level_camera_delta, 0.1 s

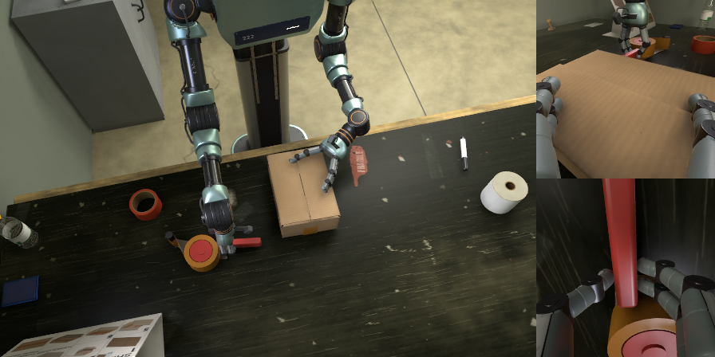R -193 1281 457, -1 100 0, 3 0 -100, 22, tips 0 -20 146, 12 19 147, -12 19 147. L 70 1199 659, -71 23 -66, -67 7 74, 126, tips 0 75 145, 12 -74 147, -12 -75 146. Base. Camera 1318, -5 88 47, 100 5 0

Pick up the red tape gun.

R500500499500500500482t500507499i500494499m500494499 L501505500501500499500t500497501i500501500m500499499 B500500500
